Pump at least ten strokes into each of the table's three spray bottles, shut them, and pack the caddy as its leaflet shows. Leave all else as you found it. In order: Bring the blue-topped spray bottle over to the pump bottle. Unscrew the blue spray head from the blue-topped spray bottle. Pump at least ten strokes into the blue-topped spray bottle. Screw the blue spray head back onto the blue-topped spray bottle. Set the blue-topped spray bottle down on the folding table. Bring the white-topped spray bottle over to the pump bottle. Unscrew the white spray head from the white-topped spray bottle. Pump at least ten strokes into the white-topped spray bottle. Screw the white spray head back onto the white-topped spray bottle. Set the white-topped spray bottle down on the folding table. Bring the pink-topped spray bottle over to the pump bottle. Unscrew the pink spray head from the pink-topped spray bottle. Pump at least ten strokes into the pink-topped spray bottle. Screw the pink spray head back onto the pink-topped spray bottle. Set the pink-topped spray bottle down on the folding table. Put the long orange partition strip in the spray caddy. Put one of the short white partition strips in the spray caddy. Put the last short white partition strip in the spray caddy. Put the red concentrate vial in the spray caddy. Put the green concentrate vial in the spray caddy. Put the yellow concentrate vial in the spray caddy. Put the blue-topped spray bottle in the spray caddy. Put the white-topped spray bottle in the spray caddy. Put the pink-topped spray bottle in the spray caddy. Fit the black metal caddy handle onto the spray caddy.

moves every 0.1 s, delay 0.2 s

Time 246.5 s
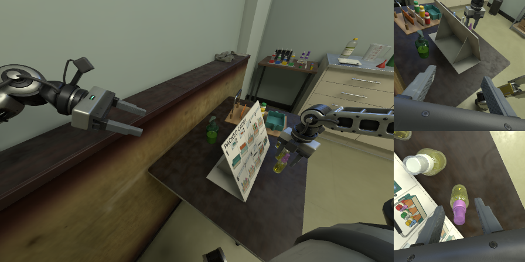C541 R589611330500600500557500418050e621528272 L462554319583553517519502402076e381537248 E481541

hold
hold
hold
hold
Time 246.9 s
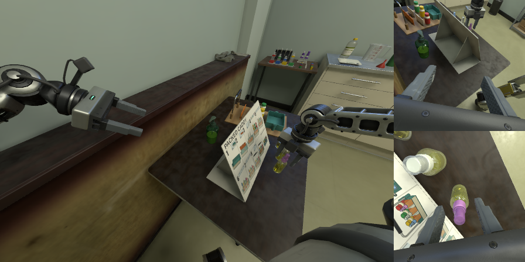C541 R589611330500600500557500418050e621528272 L462554319583553517519502402076e381537248 E481541

R500488500
R498475500500499500500
R488467499500493500500
R476463499500487500500
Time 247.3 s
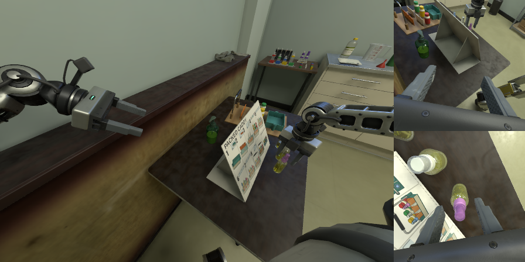C541 R589608330500600500558500418050e621528271 L462554319583553517519502402076e381537248 E481541

R468463499500483500500
R465465498500482500500
R464465498500481500500
R464465498500481500500
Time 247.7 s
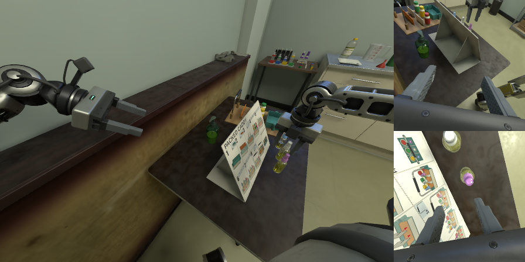C541 R578592330500600500573500432050e621527272 L462554319583553517519502402076e381537248 E481541

R463466498499481500500e488515529
R463466498499481500500
R463466498500480500500
R465467498500481500500
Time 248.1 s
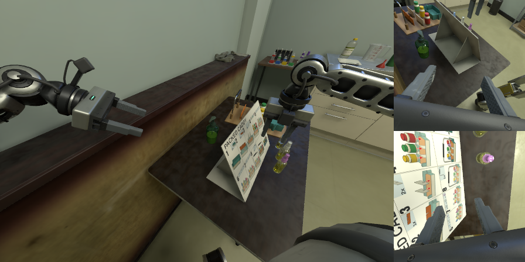C541 R562576329500600500590500456050e617534281 L462554319583553517519502402076e381537248 E481541

R471472499500485500500e477501530
R479480499500489500500e484494520
R489490499500494500500e492495510 Le500497500
R496497500
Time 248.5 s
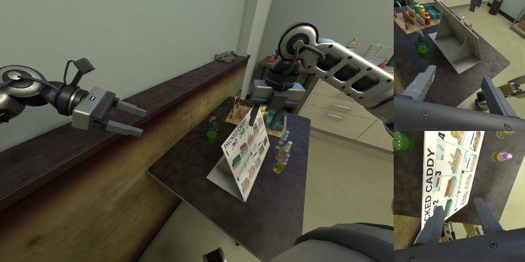C541 R548563328500600501598500480050e607537296 L462554319583553517519502402076e381537248 E481541

R500500500
hold
hold
hold
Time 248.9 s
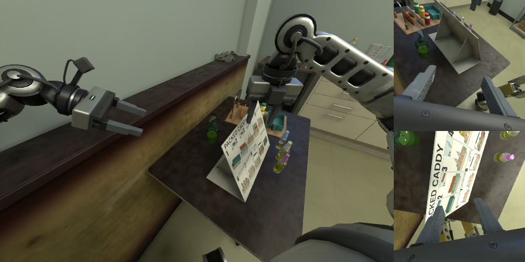C541 R546561328500600500599500483050e605536298 L462554319583553517519502402076e381536248 E481541

hold
hold
B499500499
B494500492
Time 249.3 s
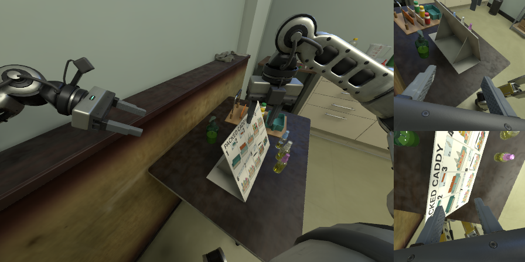C541 R546561328500600500599500483050e605536298 L462554319583553517519502402076e381536248 E481541

B485500480
B475501466
L502499499 B466501454
R501500499 B458502444
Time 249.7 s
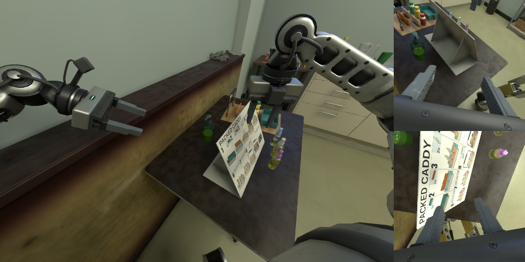C542 R549562327500600500598500482050e606536299 L465555320584552516517502401076e382537249 E481541

R501500499 B452503437
L501499499 B448503431
R500499499 B446504427
B446504427
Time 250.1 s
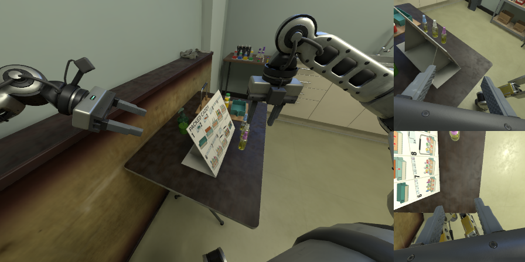C541 R546563329500600500599500483050e601538304 L462556321583553517518502402076e379539249 E481541

B447504429
B451503434
R500500500 B456502440
B463502450
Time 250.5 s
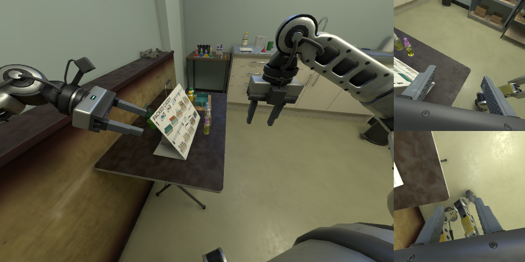C541 R555559328500600500598500480050e610533301 L472552322584553514515502401076e386534253 E481541

L499501500 B471501461
R498500501 B480501473
L498501501 B490500486
R498501501 B498500494
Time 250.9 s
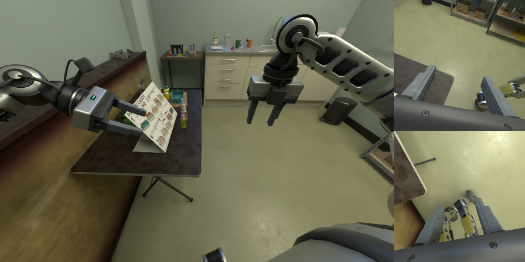C541 R549560329500600501598500482050e607535301 L466553321583553516518502402076e383536251 E481541

B501500494
B501500486
B500500478
R502500500 B499500470
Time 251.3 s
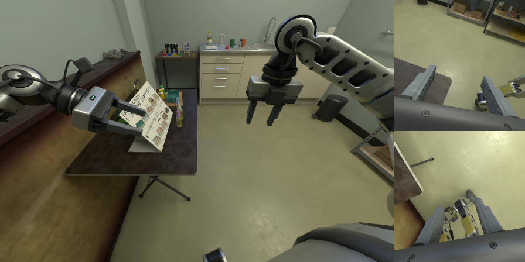C542 R547565331500600500599500483050e606539302 L464558323583552517519502402076e383540251 E481541

B499500464
B500500457
B500500451
B500500446
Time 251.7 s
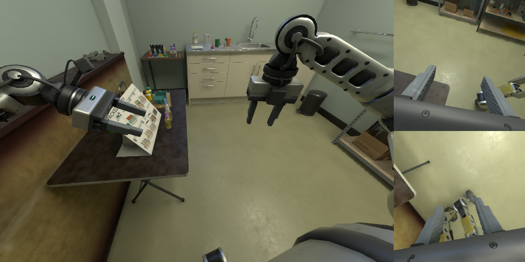C542 R548561329500600500598500481050e605536300 L464554322584553515516502401076e381537251 E481541

L501500500 B500500441
B500500435
B500500431
R501500500 B500500427
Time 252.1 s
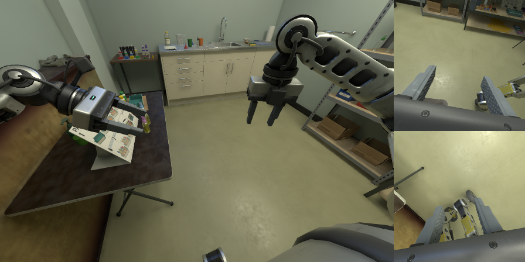C541 R550561329500600500598500481050e606535301 L466553323584552515516502401076e383536250 E481541

B500500424
B500500422
B500500420
B500500418
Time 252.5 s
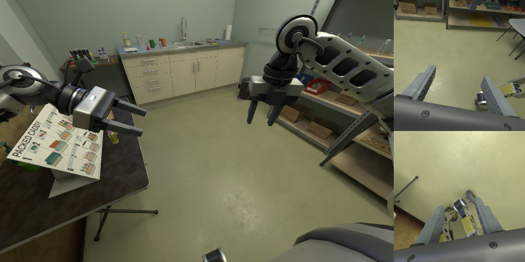C541 R552566327500600500598500479050e608540298 L469559322584553514515502401076e383541251 E481541

B500500417
L501500500 B500500418
B500500419
B500500420
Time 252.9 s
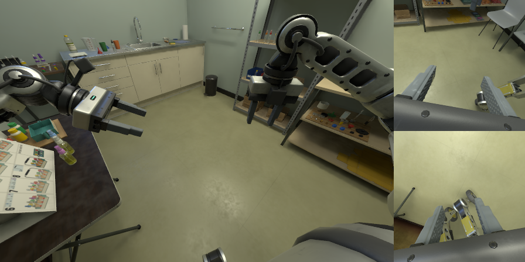C542 R551560328500600500598500479050e606534299 L467552323584553514515502401076e382535251 E481541

B500500421
B500500424
B500500427
B500500431
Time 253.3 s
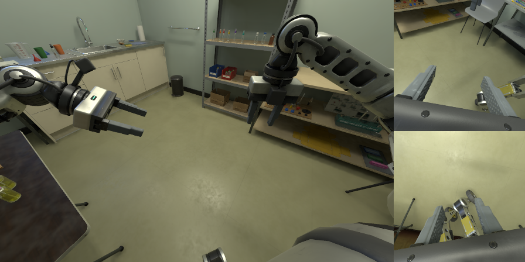C541 R550562328500600500598500480050e606536299 L466555322584553514516502401076e382537250 E481541

B500500436
L499500500 B500500441
B500500446
B500500452
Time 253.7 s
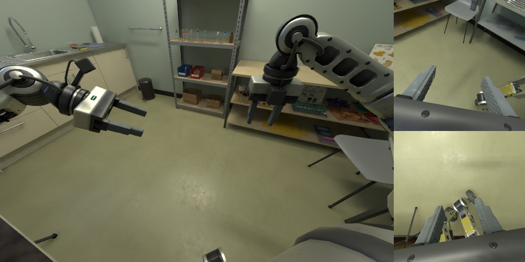C541 R550564329500600500598500480050e606538299 L466557324584553514515502401076e381539253 E481541

B500500458
R499500500 B500500464
B500500471
L499500499 B500500478
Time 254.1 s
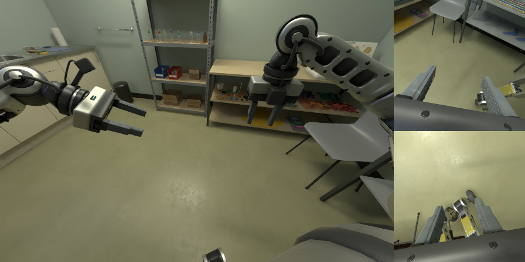C541 R547562330500600500598500481050e604537300 L463555323584553515516502401076e380538252 E481541

B500500485
R499500500 B500500493
B501500499
L499500500 B505500503
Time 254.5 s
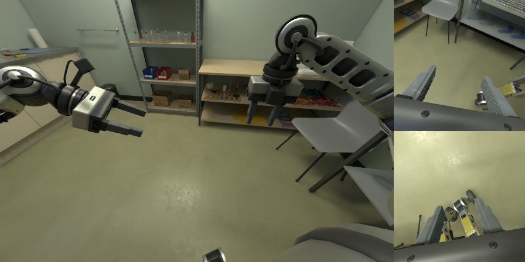C541 R545561332500600500599500483050e604535303 L462553323583553517519502402076e380536252 E481541

B509500506
B514500510
L500500501 B518500513
B523500516
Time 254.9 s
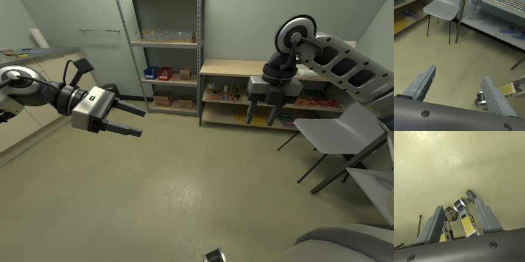C541 R544561333500600500599500484050e604535303 L461553324583553518519502402076e380536252 E481541

B527500518
B531501521
R499500501 L499500500 B535501524
B538501527
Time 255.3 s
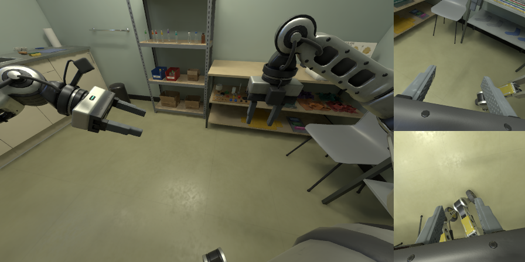C542 R543563331500600500599500485050e604537300 L460555321583553519520502402076e381538248 E481541

B542501530
R500500500 B546501532
B550502534
B553502537
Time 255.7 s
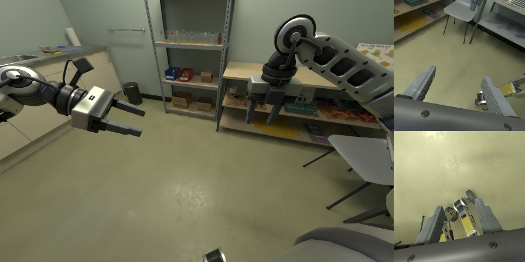C541 R540561334500600500599500484050e601535302 L456553324583553518520502402076e377536251 E481541

B556502539
R500500500500499500500 B558502541
B561502542
R499500500 B564503544
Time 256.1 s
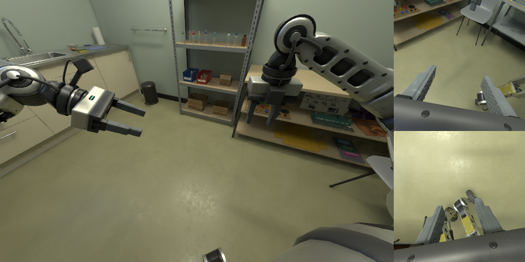C541 R544563335500600500599500485050e606537302 L461555324583553519521502402076e383538250 E481541

B566503546
B568503548
B569503549
B571503549
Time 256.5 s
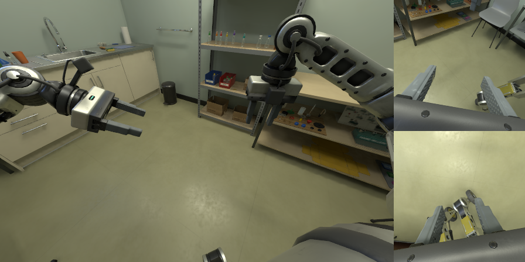C541 R542563334500600500599500485050e605538300 L459556324583553518520502402076e381538250 E481541

B572503550
B573503551
B574504551
B574504551
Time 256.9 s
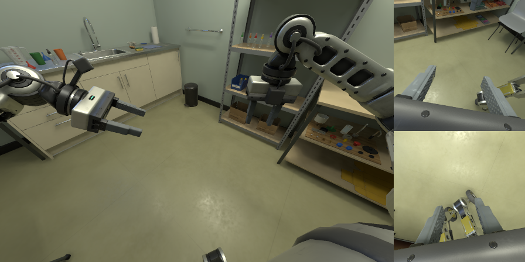C541 R547561333500600500599500486050e610535299 L464554323583553519521502402076e387536248 E481541

B574504552
B574503552
B573503551
B572503550
